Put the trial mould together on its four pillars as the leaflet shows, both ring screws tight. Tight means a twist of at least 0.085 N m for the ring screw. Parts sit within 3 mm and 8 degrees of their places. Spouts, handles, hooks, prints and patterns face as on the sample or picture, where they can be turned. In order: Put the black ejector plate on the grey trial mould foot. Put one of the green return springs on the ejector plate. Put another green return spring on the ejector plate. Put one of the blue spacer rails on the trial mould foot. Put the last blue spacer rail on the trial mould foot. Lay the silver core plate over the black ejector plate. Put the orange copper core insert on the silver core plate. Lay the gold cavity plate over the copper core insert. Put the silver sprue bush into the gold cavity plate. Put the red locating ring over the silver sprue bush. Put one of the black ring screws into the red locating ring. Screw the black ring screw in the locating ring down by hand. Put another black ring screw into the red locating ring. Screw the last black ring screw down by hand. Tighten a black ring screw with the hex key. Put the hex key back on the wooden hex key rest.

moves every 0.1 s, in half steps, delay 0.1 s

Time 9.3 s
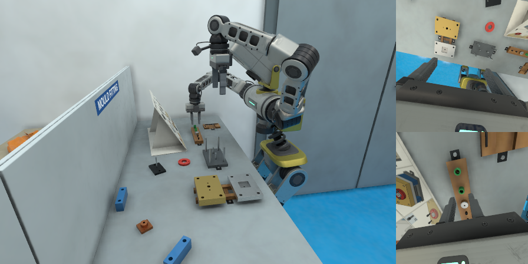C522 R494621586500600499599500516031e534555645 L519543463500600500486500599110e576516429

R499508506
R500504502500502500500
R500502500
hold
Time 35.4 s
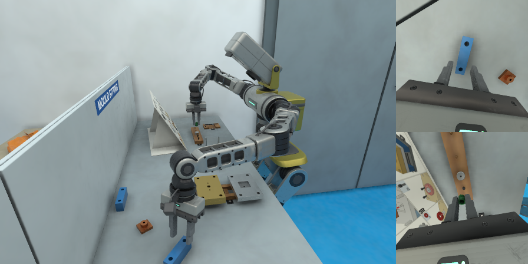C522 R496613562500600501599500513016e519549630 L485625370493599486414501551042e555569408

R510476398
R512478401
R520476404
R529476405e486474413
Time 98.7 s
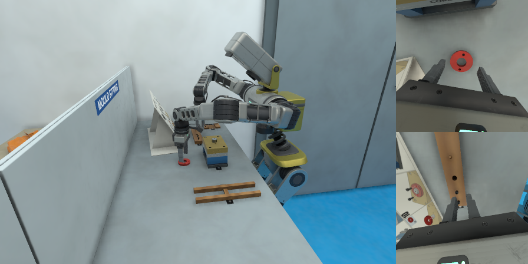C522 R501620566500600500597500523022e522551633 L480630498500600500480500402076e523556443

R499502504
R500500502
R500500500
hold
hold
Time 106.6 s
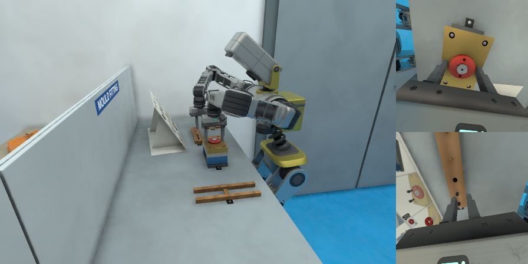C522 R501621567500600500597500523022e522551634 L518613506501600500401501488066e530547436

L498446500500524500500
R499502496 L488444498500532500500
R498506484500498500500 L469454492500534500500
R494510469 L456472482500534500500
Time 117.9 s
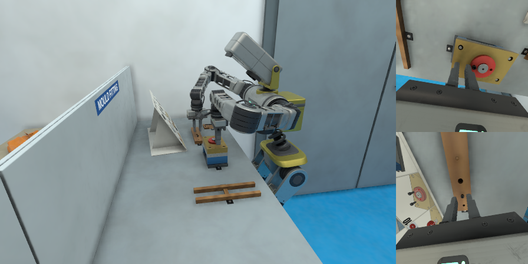C522 R497625567500600501597500523022e520551632 L522611495500600500487500599014e536557424

L485500508
L474500500
L464500499
L466500499
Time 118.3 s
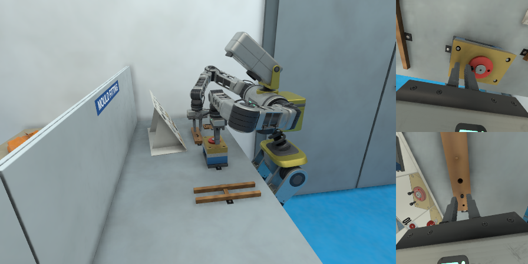C522 R497625567500600501597500523022e520551632 L519612495501600499487501599013e535557426

L483498494
L504498488
L527500494
L540500504
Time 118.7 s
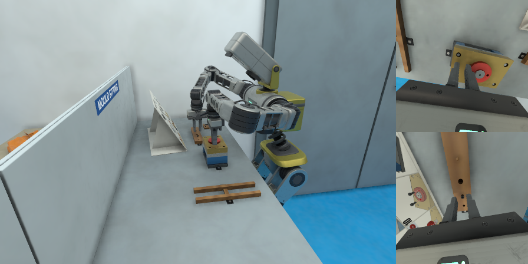C522 R497625567500600501597500523022e520551632 L517611494501600500487500599014e535557425

L527500512
L504500515
L484500510
L474500500
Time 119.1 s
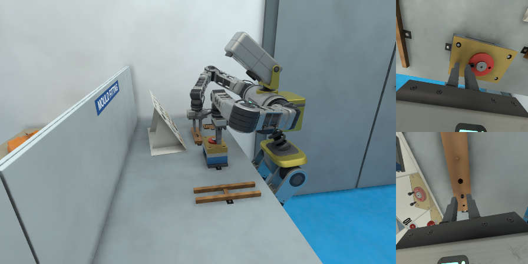C522 R497625567500600501597500523022e520551632 L522611496501600499487501599013e535557425

L464500499e497498504
L466500499
L483500494
L504498488
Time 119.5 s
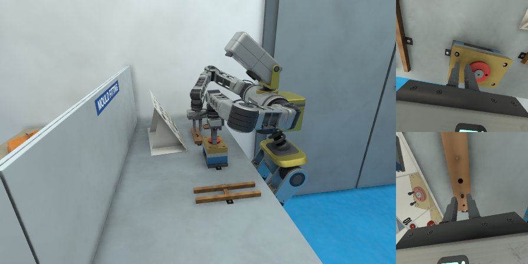C522 R497625567500600501597500523022e520551632 L516612495501600499487501599014e534557426

L527500494
L540500504
L527500512
L504500515
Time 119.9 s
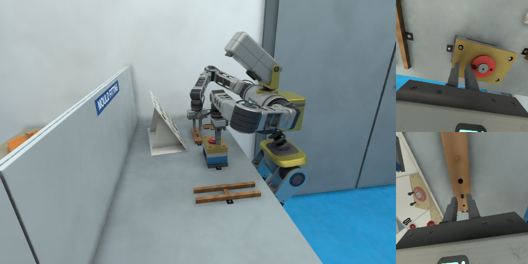C522 R497625567500600501597500523022e520551632 L522611495500600500487500599014e536557424

L484500510
L473500502
L464500499
L466500499
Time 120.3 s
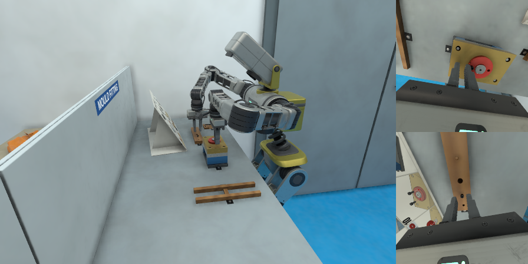C522 R497625567500600501597500523022e520551632 L519611496501600499487501599012e535557426

L483500494
L504498488
L529500492
L540500504e509488495
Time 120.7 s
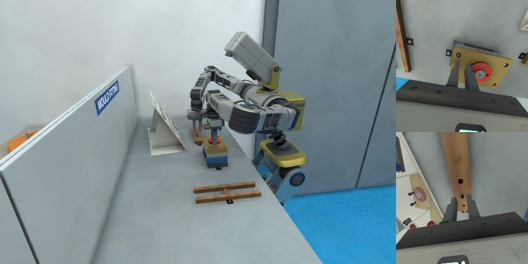C522 R497625567500600501597500523022e520551632 L517611494501600500487500599014e535558425

L527500506e504490501
L510500501
hold
L500500500
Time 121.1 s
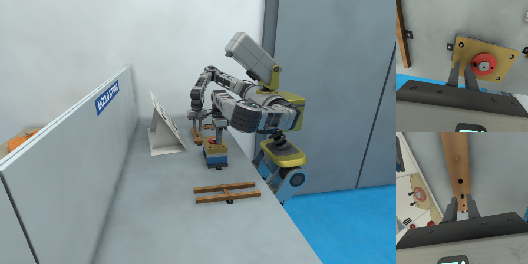C522 R497625567500600501597500523022e520551632 L522611495500600500487500599014e537556424

R500502500 L500500502
R500518500498498500500 L497500508
R498532500 L494500513
R498534500 L484500510
R500528500 L474500500
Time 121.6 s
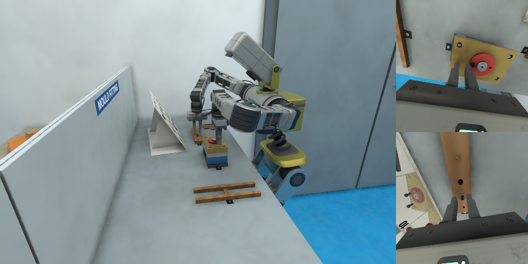C522 R497628567500600500597500524022e520553632 L522611496501600500487500599013e535556425

R500518500 L464500499
R500508500500500500478 L466500499
L483500494
L504500488
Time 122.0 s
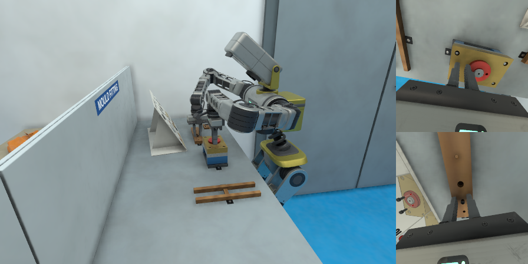C522 R497632567500600500597500524011e519555632 L516612495501600499487501599013e534557426

L529500494
L542498504
L530498504
L510500501
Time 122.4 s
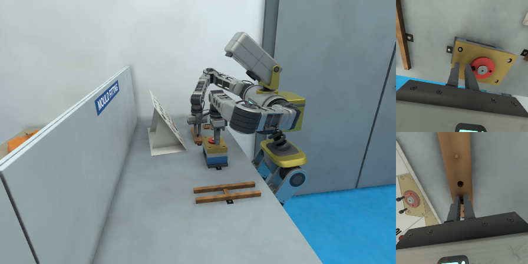C522 R497632567500600500597500524009e519555632 L521611495501600500487500599014e536557424

hold
hold
R500482500e504490501 L491500507
R501464496500498500500e506480499 L482500512
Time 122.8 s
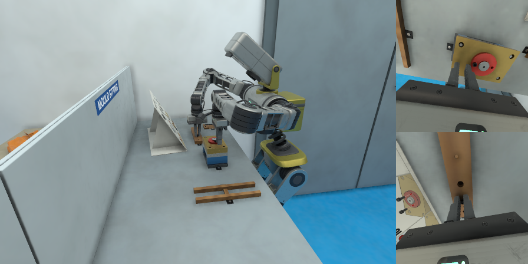C522 R497632567500600500597500524009e519555632 L522611495501600500487500599014e536557424

R507448479500492500500e501472490 L473500506
R516440456500486500500e492466473 L464500497
R524446433500484500500e479462451 L470500484
R528456417500482498500e469464433 L489500464
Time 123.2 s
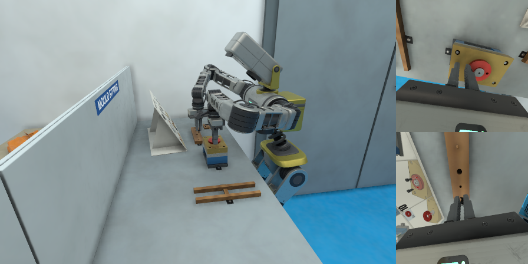C522 R499620560499600500595501531009e519549629 L517611495501600500487501599014e535557426

R533460410500482500500e468466423 L507496436
R533460408500482500500e474466424 L514492415
R533460408498484500500e479470418 L518486404
R533460410498482500500e483474417 L520486398
